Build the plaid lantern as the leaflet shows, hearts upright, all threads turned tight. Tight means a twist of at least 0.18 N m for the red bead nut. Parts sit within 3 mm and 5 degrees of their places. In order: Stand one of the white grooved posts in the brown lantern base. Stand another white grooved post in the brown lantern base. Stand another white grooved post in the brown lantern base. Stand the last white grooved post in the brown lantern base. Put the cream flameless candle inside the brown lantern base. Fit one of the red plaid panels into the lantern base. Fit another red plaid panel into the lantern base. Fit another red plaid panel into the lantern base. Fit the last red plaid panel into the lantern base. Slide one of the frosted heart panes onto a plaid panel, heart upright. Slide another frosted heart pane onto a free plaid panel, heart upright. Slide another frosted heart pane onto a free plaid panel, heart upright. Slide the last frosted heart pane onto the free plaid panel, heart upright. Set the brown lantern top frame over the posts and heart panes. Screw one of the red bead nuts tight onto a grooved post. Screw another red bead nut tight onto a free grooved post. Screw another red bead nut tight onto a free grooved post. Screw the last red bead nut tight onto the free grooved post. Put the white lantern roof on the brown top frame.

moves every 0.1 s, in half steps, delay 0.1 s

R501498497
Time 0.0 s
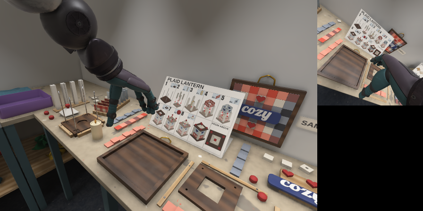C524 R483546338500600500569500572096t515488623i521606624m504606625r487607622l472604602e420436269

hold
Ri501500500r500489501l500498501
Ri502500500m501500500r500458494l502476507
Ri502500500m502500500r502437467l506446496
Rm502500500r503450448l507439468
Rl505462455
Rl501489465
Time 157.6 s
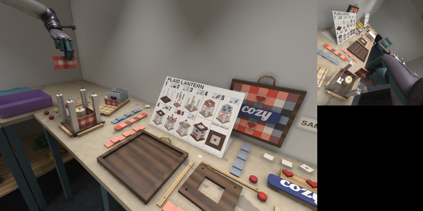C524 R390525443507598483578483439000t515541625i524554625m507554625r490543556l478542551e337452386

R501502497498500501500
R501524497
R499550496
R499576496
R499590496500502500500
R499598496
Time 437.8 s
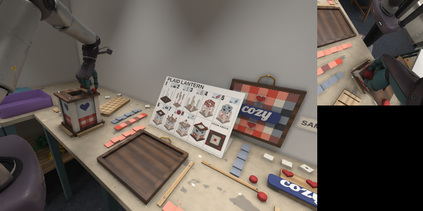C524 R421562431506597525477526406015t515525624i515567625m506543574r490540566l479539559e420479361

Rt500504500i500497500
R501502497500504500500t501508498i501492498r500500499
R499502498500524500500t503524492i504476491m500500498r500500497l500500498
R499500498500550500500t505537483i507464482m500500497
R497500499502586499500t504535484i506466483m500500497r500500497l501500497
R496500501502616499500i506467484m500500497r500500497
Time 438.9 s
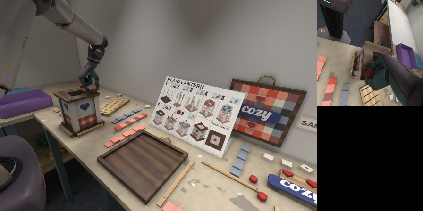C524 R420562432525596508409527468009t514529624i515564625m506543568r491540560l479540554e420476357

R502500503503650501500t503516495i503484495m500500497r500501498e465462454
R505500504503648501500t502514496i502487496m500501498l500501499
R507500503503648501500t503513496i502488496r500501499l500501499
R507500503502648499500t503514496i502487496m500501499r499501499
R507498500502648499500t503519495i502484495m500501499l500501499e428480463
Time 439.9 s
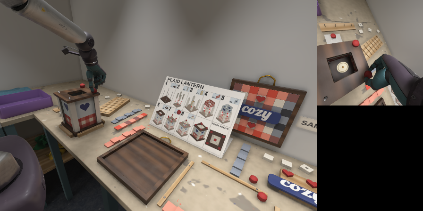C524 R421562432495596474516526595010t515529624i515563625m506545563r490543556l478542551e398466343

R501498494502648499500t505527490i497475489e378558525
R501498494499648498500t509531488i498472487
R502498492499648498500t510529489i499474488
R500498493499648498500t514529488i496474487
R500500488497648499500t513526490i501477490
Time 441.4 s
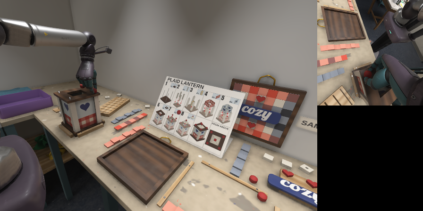C524 R421562432502596527497527404010t517529624i515564625m506545562r490543556l478542551e375499368

hold
Rt502515496i502486496
Rt502513496i502488496
Rt501511497i501490497
Rt501506499i501495499
Rt500501500i500500501
Rt500498500i500502500
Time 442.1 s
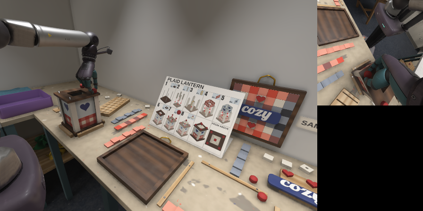C524 R421562431505596526484526405011t516528624i515564625m506545562r490543556l478542551e376499369

Rt500496500i500504500
Rt500493499i500508499m500500502r500499502l500499501
Rt500495500i500508500m500497504r500500504l501497503
Rt499498500i500508500m500498507r500499505l500498505
Ri500507500m500499507r500497505
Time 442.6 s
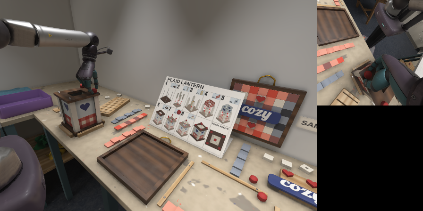C524 R421562431505597526484526405020t516521624i515569625m506544564r490542558l478540552e376499369

R501494497m500500506r500497504l500500502
R501484497i499506501m500501505r500498503l501500502
R501474497500488500500r500500502
R501464497500466500500i500499501r500500502
R502468496498430501500i500496500l500500502
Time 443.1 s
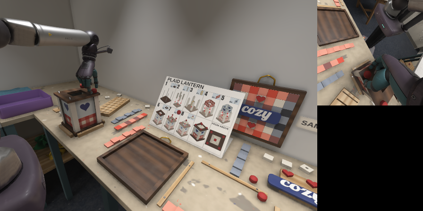C524 R421560432505597526485526405024t515522624i515577625m506543574r490540564l479539557e377499369

R503478498497394499500i500496500r500501501e475484476
R504488499496368498500l500500502
R506494501495356496500
R506496501497350495500i500499500
R506498501497348495500
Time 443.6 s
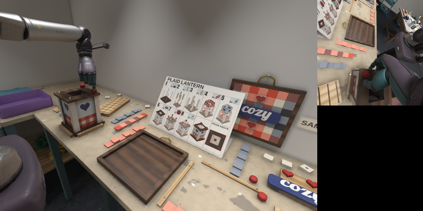C524 R421556432487597521549525417022t515522624i515573626m506544574r490541566l478539559e372494363

R503498501498346494500e482440426
R501498502498346494500
R499498503500346493500
R498498504502348492500
R497498502503348493500
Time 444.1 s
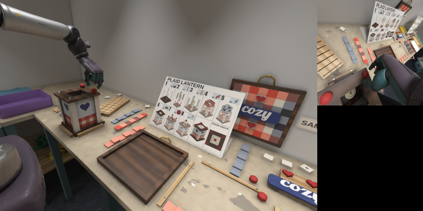C524 R421556432478598499597522503022t515522624i515572626m506544574r490541566l478539560e371481349

R496498501504348495500
R496498501505350497500
R496498501508356497500
R497496499508362497500e619460477
R496494498509366499500
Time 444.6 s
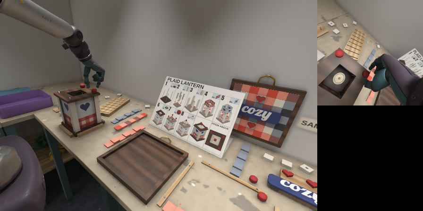C524 R421557432491598482546520587022t515522624i515572626m506544574r490541566l478539560e391466338

R496494498507366500500
R498494497507362503500
R498496497505356504500e584516541
R498496497504350507500
R498496497504348507500
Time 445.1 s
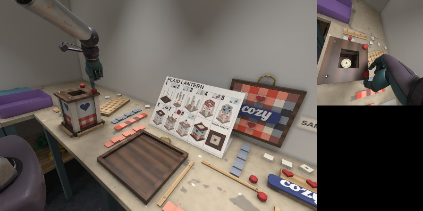C524 R421556432509598485456517588022t515522624i515572626m506544574r490541566l478539560e411464339

R499496496503348508500
R500496493501348509500e551558581
R502498492500346507500
R503500493497350507500
R504508495497368507500
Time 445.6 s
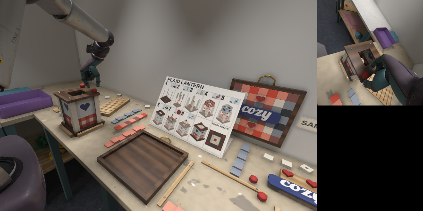C524 R420556432514599500401514504022t515522624i515572626m506544574r490541566l478539560e422473353

R504518495496396505500
R504526495497432502500
R501528494
R499524496
R498516497
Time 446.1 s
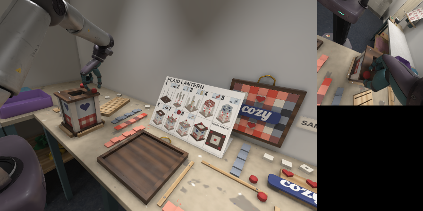C524 R421560432509599507421511440022t515522624i515572626m506544574r490541566l478539560e425482364

R501508497
R501504497
hold
hold
hold
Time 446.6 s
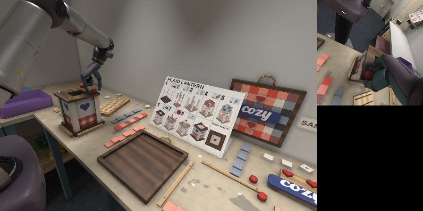C524 R421562432509599507422511439022t515522624i515572626m506544574r490541566l478539560e425483365

hold
hold
Rt500505500i500494500
hold
Ri500493500
R499498498t500504500i500495500
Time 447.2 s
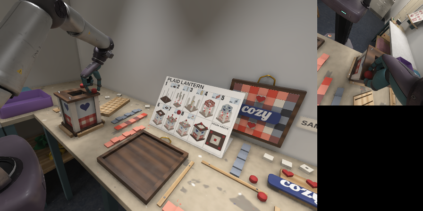C524 R421562432509599507422511439015t515526624i515568626m506544574r490541566l478539560e425483365

Rt499500500i500498500
R499498498501504502500t501510498i502488497m500500499r500500499l500500499
R499498498501520502500t502521493i504478492m500500497r500500497l501500497e497494495
R501498497501544502500t502526491i504474490
R501498497500576500500t502522493i503478492m500500497r500500497l501501497
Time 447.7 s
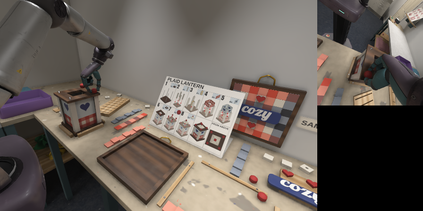C524 R421562432509599506418511443010t516529624i516563625m506544572r490541564l479539558e425483364

R499496498500602500500t502519494i503481493m500500497r500500497l501500498
R500496500500620500500t502515496i503485495m500500497l500500498
R500498500501628502500t502506498i501494498m500500497r500500497l500500498e479444435
R502498499503630501500m500500497l500500498
R502498499503632501500m500500497r500501497l500501498
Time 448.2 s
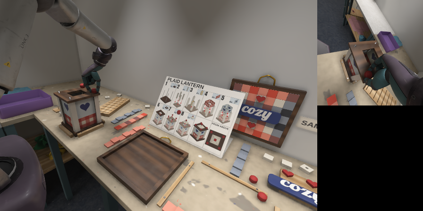C524 R420562432510599498401511512011t514528624i516563625m507544568r490540560l479540554e424475356

R502496499502632499500t502510498i500491498m500500497l500501498
R503496498500630500500t503518495i502484495m500501498
R503496498500630500500t504527491i504475490r499501499l500501499
R503496498503626501500t503524491i504476490m500501499e427472450
R502496496503610501500t503520493i504479492r500501499
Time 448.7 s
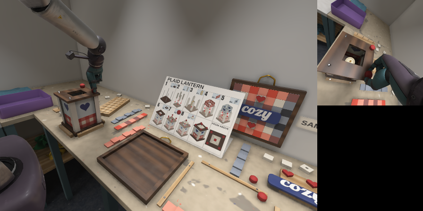C524 R421562432505599490450511586010t515529624i515563625m507545564r490542557l478541552e415465342

R502496496502588499500t503517495i503482494m500500499r500501499
R501496497502556499500t503514496i503484495
Rt503512497i502487496m500500499
Rt502508498i501491497r500501499l500501499
Rt502503499i500496499
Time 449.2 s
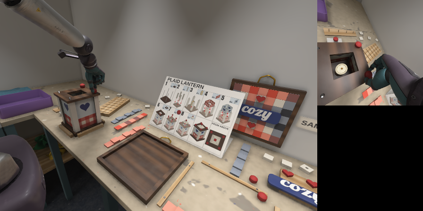C524 R421562432500600490496510599011t515529624i516563625m507545563r490543556l478541551e404463337

Rt502503499i500497499m500499502r500500502l501499501
Rt502504499i500496499m500499503r500499503l501499502
Rt502507498i501493498r500499502
Rt501510498i501490497m500501500r500500499
R499498496t501511498i501489497m500501498l500500499
hold
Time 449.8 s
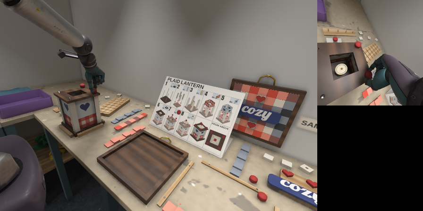C524 R421562432500599490497510599011t516528624i515564625m507544565r490542558l479541553e404463337

Rt502511497i502489497
Rt502509497i502489497r500501499l500501499
Rt501508498i501491498
Rt501507498
hold
Rt501512497i502486496
Rt502518494i503480493
Rt502519494
Rt503520493i504479492
R501498497500516500500
R502498496500544500500t502520494
R501500494498570501500
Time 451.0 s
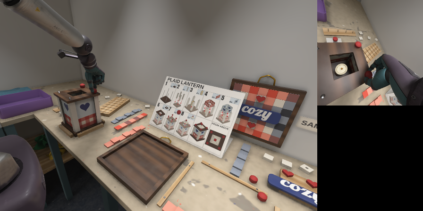C524 R421562432500599490498510599010t516529624i516563625m507545563r490543556l478542551e403463337

R501500494500586500500
R501498494500592500500t504524492i503474490e375540510
R501498494499594498500t506528489i504470487
R501496494501578497500t507532486i504466483
R499496496501550497500t508536483i504463480
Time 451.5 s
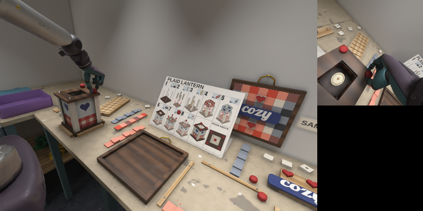C524 R421562432494599491550511586009t513530624i519563626m507545563r490543556l478542551e384468337

Rt509540480i507460477
Rt510541478i508459476
hold
Rt511541478
hold
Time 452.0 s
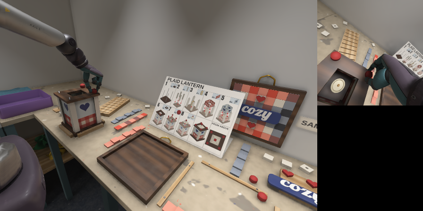C524 R421562432493600493567510573008t513531624i516563625m507545563r490543556l478542551e375472338

hold
R501498497498530501500
R502498496498560501500
R501498497500584500500
R499498496500592500500
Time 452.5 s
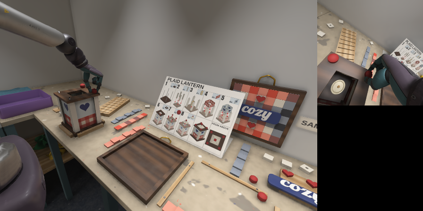C524 R421562432492599494579511560008t516531624i515563625m507545563r490543556l478542551e368478341

R499498496500594500500
R501498494500590500500
R499498496500566500500
hold
hold
